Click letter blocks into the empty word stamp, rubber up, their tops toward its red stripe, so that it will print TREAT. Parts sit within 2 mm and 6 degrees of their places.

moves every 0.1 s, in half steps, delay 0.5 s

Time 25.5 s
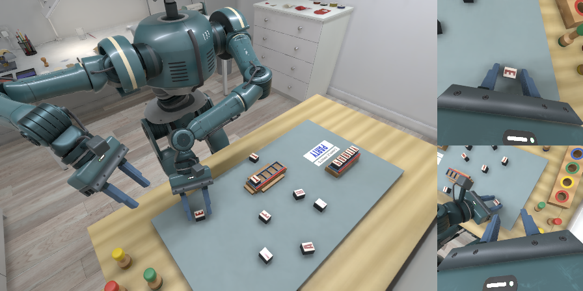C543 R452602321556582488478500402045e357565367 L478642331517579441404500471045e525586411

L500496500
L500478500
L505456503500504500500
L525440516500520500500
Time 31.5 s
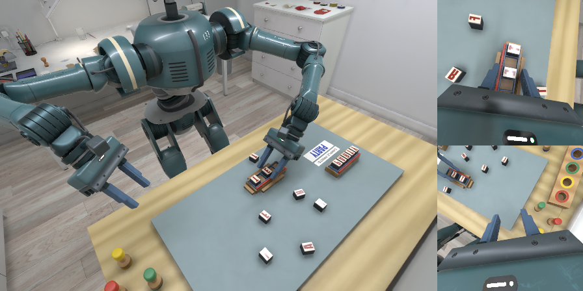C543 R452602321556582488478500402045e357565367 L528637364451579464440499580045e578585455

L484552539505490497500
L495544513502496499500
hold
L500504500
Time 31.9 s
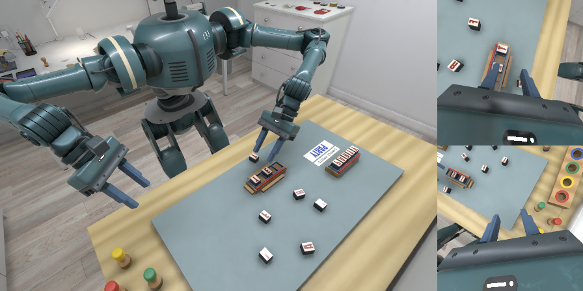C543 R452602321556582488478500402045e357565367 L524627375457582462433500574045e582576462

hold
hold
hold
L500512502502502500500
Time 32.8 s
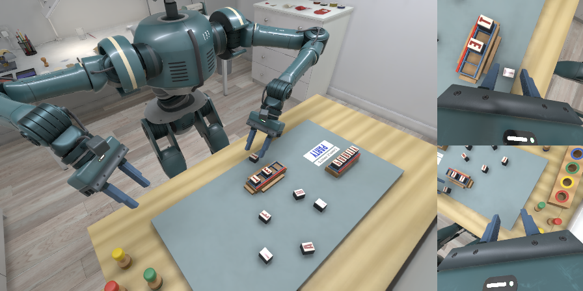C543 R452602321556582488478500402045e357565367 L521637385464585461427500568045e583578467

L500500500
hold
L500500500500500500460
L500500500500500500460
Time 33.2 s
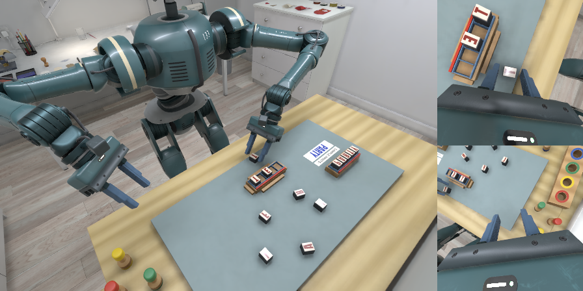C543 R452602321556582488478500402045e357565367 L521642385464585462427500569045e583580467

L500500500500500500461
hold
hold
hold
L500496500
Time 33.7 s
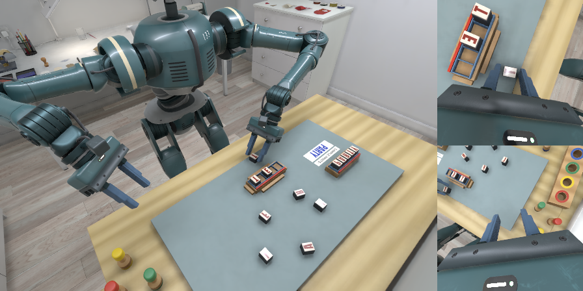C543 R452602321556582488478500402045e357565367 L521643385464585462427500569034e583580467

L500478500e502484500
L505456495500502500500e503474503
L523436483500508500500e503468503
L543430469500516500500
L563450454500520500500
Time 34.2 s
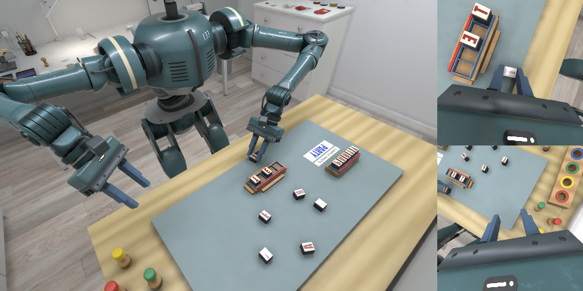C543 R452602321556582488478500402045e357565367 L521643385464585462427500569026e583580467

L575480446500520500500
L559510459500514500500
L532526477500508500500
L513520491
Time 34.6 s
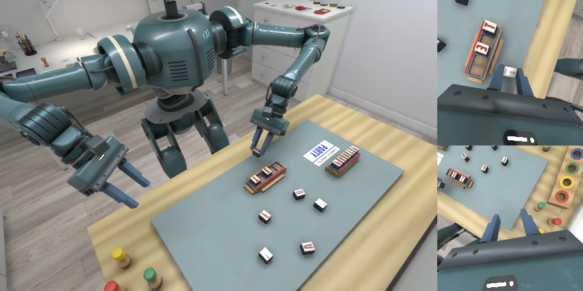C543 R452602321556582488478500402045e357564367 L524632383462585464430500572026e583576467

L505508497
hold
hold
hold
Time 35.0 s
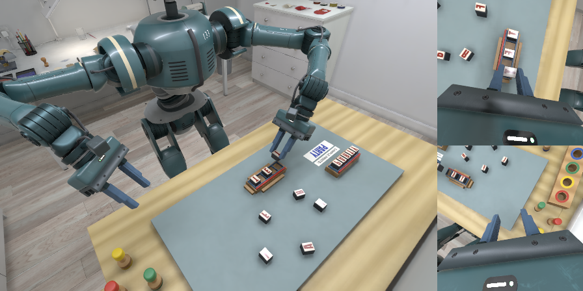C543 R452602321556582488478500402045e357564367 L537629373457585469440499580026e582575462

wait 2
L498506501500498500500
L498514501
L498522501500498502500
L500526500
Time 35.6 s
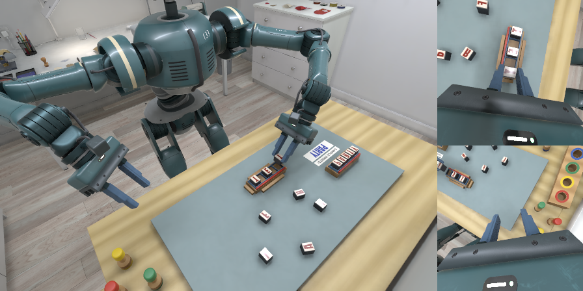C543 R452602321556582488478500402045e357564367 L538631372457585469441499580026e582577461

L500528500
L500528500500500498500
L500528500501500496500
L500532500503500495500
L500540502
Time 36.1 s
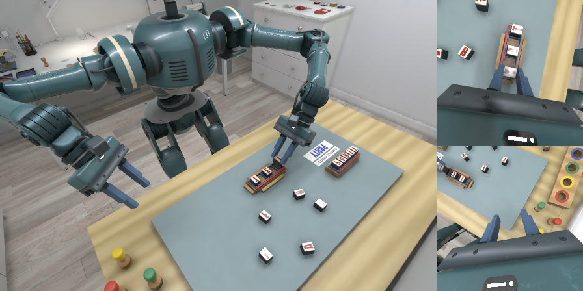C543 R452602321556582488478500402045e357564367 L538634373457585469440499580026e582578462

L500544500505500495500
L500546500
hold
hold
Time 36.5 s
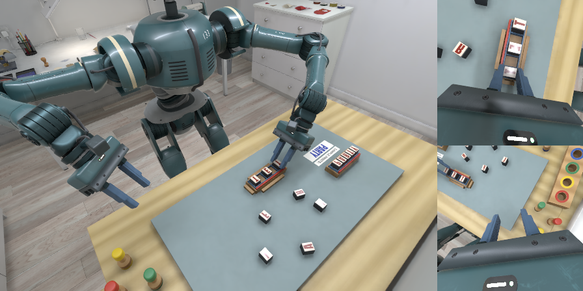C543 R452602322556582488478500402045e357564367 L538638372458585468439500579026e581580462

L500530500503500497500
L500512500502500500500
L500500500
L500492500500500500500
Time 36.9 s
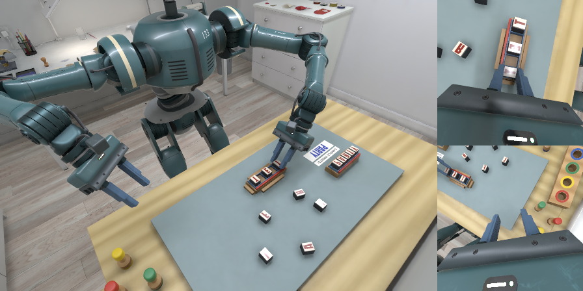C543 R452602322556582487478500402045e357564367 L538638372458585468439500580026e581581461

L500490500
hold
L500496500
L500498500498500501500
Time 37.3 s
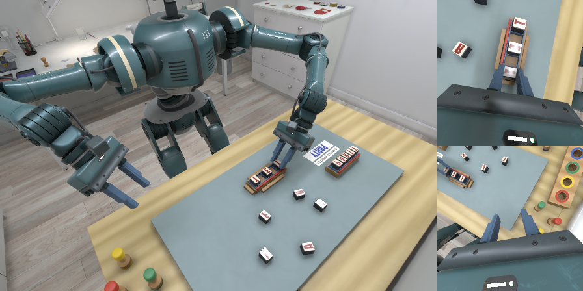C543 R452602321556582488478500402045e357564367 L538638372458585469439499580026e581581461

hold
hold
L498506500
L500510500
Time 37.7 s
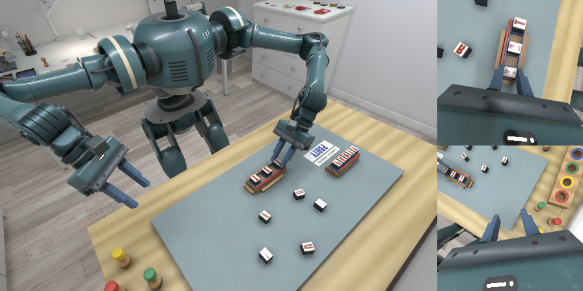C543 R452602321556582488478500402045e357564367 L538637372458585469439499580026e581580461

L500508500
hold
hold
hold
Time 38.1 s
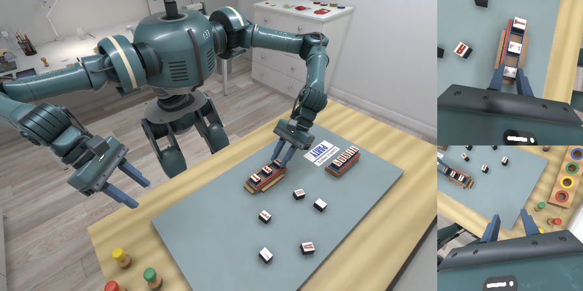C543 R452602321556582488478500402045e357564367 L538637372458585468439500580026e582580462

L500502500500500500519
hold
hold
hold
L500496500
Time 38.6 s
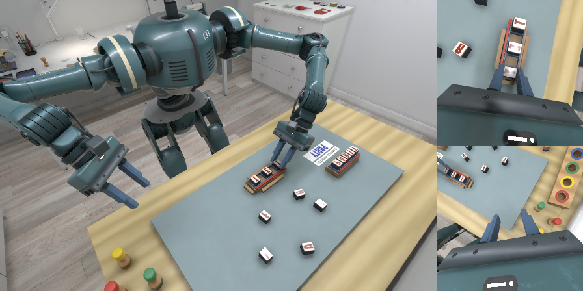C543 R452602321556582488478500402045e357564367 L538638372458585468439500580026e581581462

L500478498
L501458494500494500500e502474499
L510446476498468501500e504462501
L517446455497442503500
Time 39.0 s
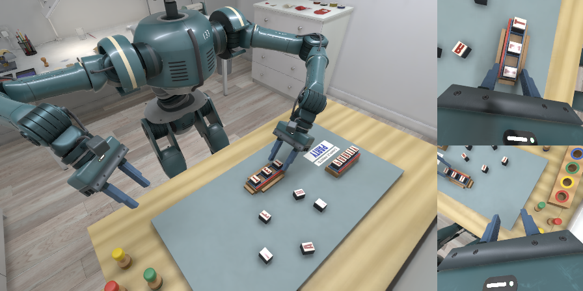C543 R452602321556582488478500402045e357564367 L538638372458585468439500580045e581581462

L524464442495428505500
L528484437493424502500
L529500439493424502500
L529508439493424502500
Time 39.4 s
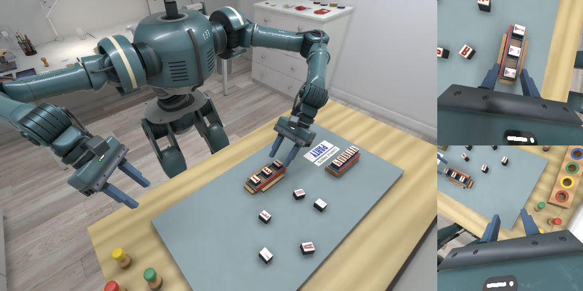C543 R452602321556582488478500402045e357564367 L538632371459585466435500576045e582578462

L528522443494426501500
L526534451494430499500
L520544470496450499500
L510546486496472499500
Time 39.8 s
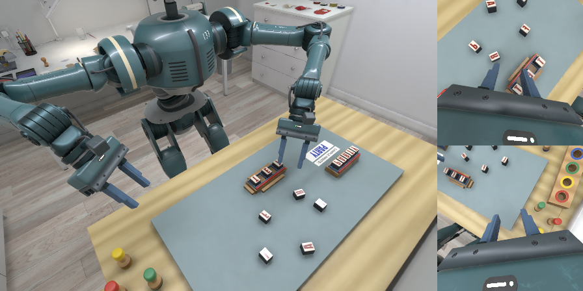C543 R452602321556582488478500402045e357564367 L544626358482582446405500532045e581571459

L505530497498488500500
hold
hold
hold
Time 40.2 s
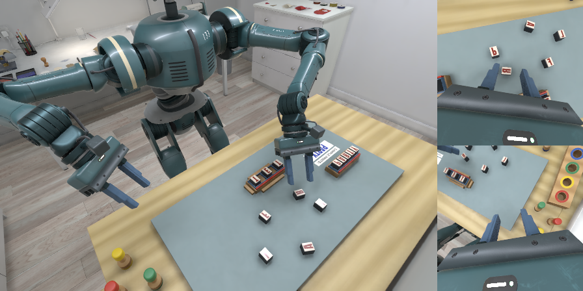C543 R452602321556582488478500402045e357564367 L549631347512579440402500481045e576572447

hold
L500512500
L502524499500502500500
L502528499
L500524500e497504495
L500516500e499500498
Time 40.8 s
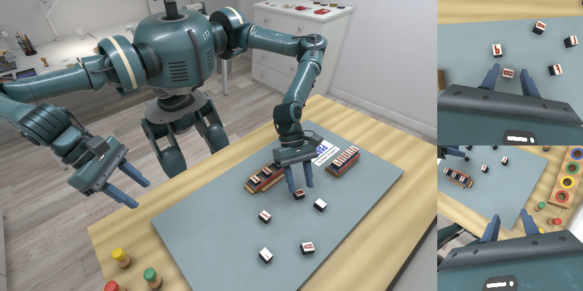C543 R452602321556582488478500402045e357564367 L550636346517579441404500472045e574576444

L500504500
hold
hold
L500500500500500500460
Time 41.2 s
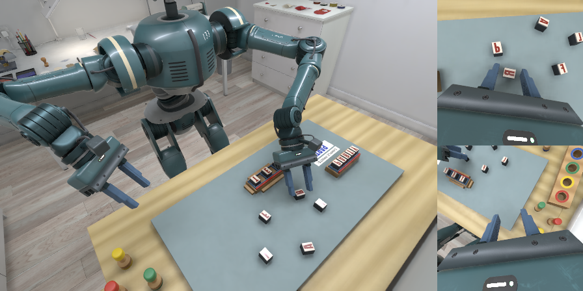C543 R452602321556582488478500402045e357564367 L551640346517579441404500473045e573579444

L500500500500500500460
L500500500500500500460
L500500500500500500466
hold
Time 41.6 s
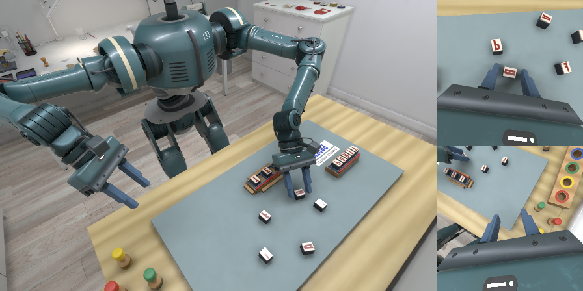C543 R452602321556582488478500402045e357565367 L551642346517579441404500473045e573579444

hold
L500496500
L500478500
L496458501500506500500
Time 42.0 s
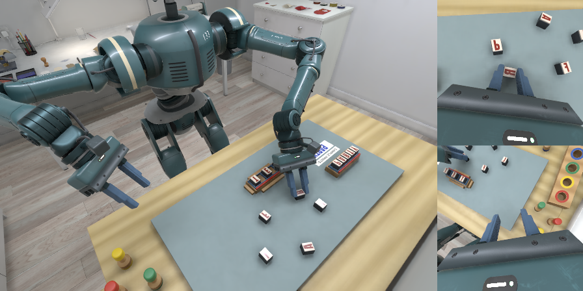C543 R452602321556582488478500402045e357565367 L551642346517579441404500473026e573579444

L480444505502532500500
L464444514502558500500
L452456521500570502500
L444472526500574502500
L441484529500576500500
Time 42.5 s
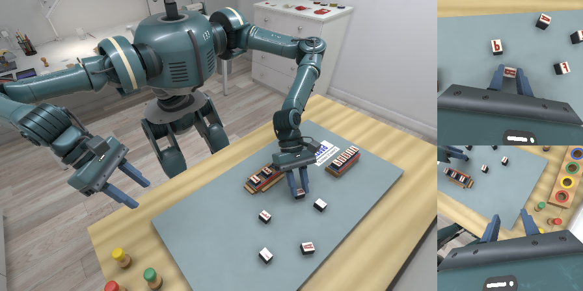C543 R452602321556582488478500402045e357565367 L551640346517579441404500473026e573578444

L439492532500578500500
L436500536500576500500
L438506536500570500500
L450518529500548500500
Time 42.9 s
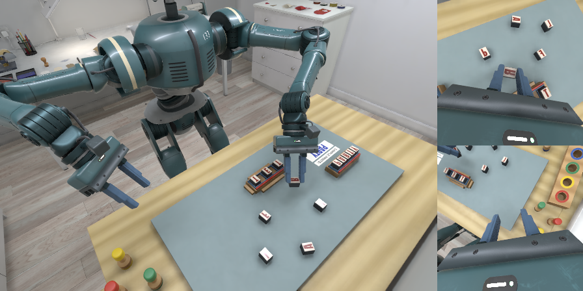C543 R452602321556582488478500402045e357565367 L543629349494579439400500510026e577571450

L469526519500526500500
L485520511500512500500
hold
L500500500
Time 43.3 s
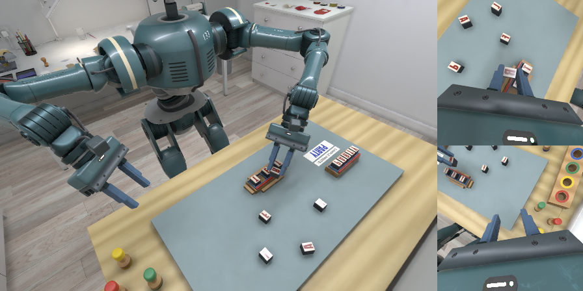C543 R452602321556582488478500402045e357565367 L530627356462579452422500562026e578575452

hold
hold
hold
hold
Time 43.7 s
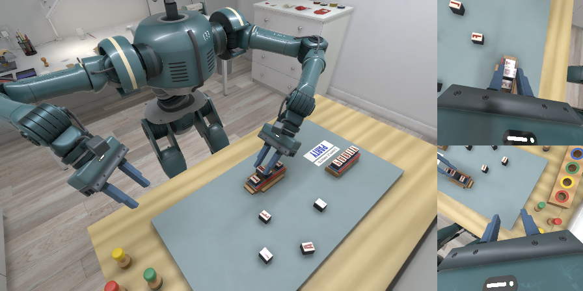C543 R452602321556582488478500402045e357565367 L523631361451579463440500580026e577580451

L500504498
L502510499
L502520499
L502526500
L500528500
L500528500500498498500
L500530502503498497500
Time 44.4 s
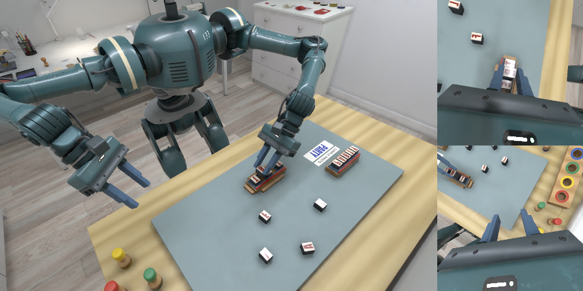C543 R452602321556582488478500402045e357565367 L523631361451579463440500580026e577580451

L500532500503500495500
L502538500
L502546500506500493500
hold
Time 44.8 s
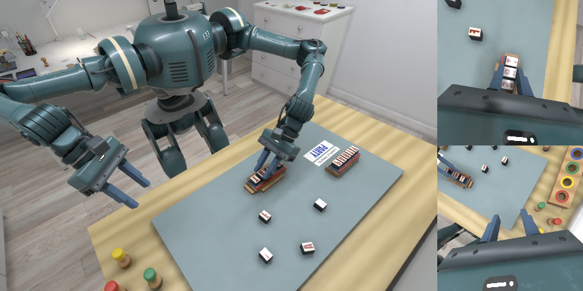C543 R452602321556582488478500402045e357565367 L523636361451579463440500580026e577582450

L502548500
hold
hold
L502530500505500497500
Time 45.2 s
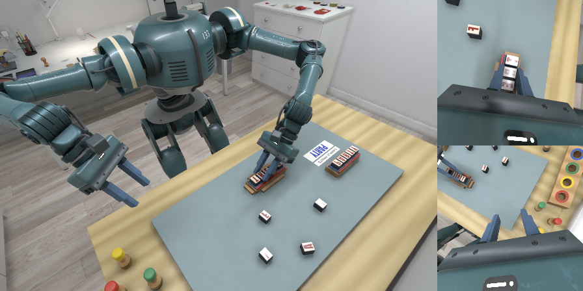C543 R452602322556582487478500402045e357565367 L523638361452579463439500579026e576583450

L502514500502500499500e499494496
L500502500500500498500
L500492500500500500500
L500490500
hold
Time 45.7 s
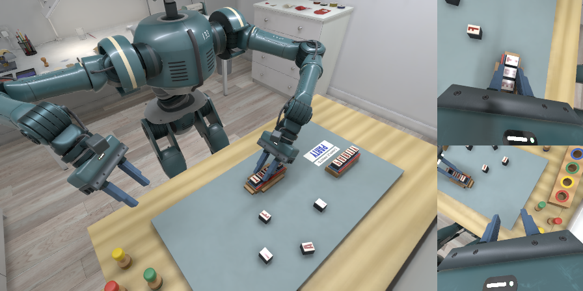C543 R452602322556582487478500402045e357565367 L523638361452579463439500579026e576583450

hold
hold
L500504500
L500510500
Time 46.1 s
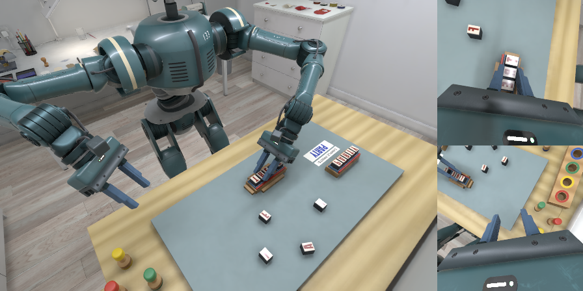C543 R452602321556582488478500402045e357565367 L523637361451579463439500579026e577582450

L500510500
hold
hold
L502504500500500500519
hold
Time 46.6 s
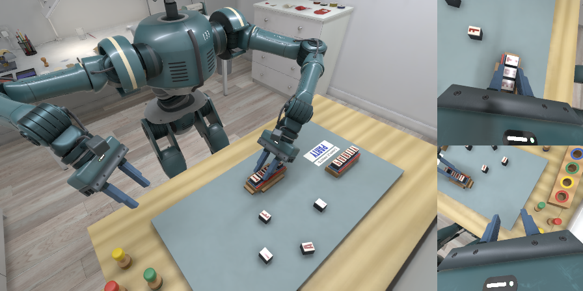C543 R452602321556582488478500402045e357565367 L523637361451579463439500579026e577582450

L500500500
hold
R513504499500502500500 L500486500
R536510496500508500500 L501464502
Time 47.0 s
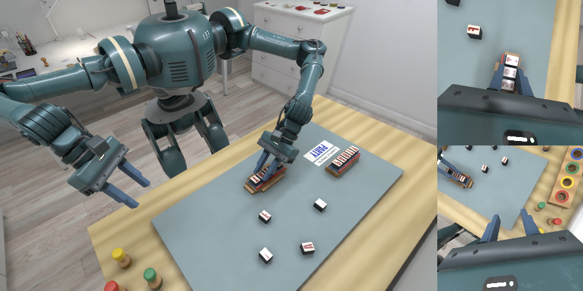C543 R452602321556582488478500402045e357565367 L523638361451579463439500579026e577582450

R564520491500516500500e557610444 L513442515502494500500
R593526483500526500500e591622432 L534424537502484499500
R613528482500536500500e617606432 L555428561500474498500
R620528482498542500500e629584443 L569448579500468498500
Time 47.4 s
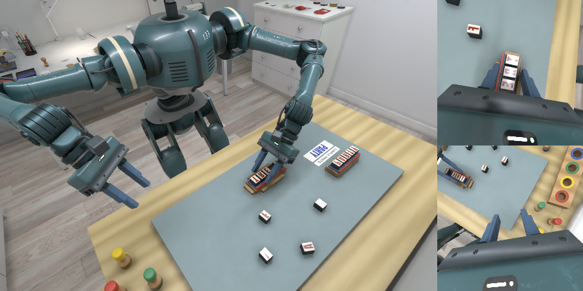C543 R452602321556582488478500402045e357565367 L523638361451579462439500579045e577583451

R620530482499546498500e634562457 L575462588502466499500
R618532481499548498500e634536465 L579466591504464499500
R616532481498550500500 L579470591504466499500
R616532481496550499500 L577472591504468499500
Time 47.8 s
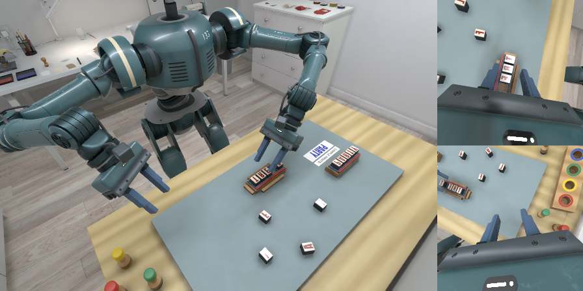C543 R465606319555582481467501406045e369585356 L526626365454580461435500576045e580576456

R615532483497550497500 L567474580502474499500
R613532484499550498500e641496512 L549480561502484499500
R611534484498546500500e633462512 L530488536502492500500
R607532483498542500500e625442518 L513496514
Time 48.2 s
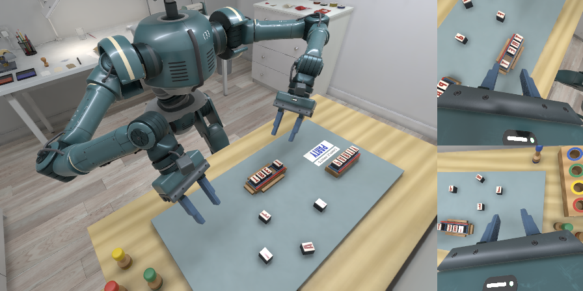C543 R492613315546581464437501422045e399599345 L543616383467581451417500556045e586568481

R596532484498538500500e617438528
R579538486498530500500e602448537 L500502500
R567544486499524498500e595468550
R552548490500520498500e581478555
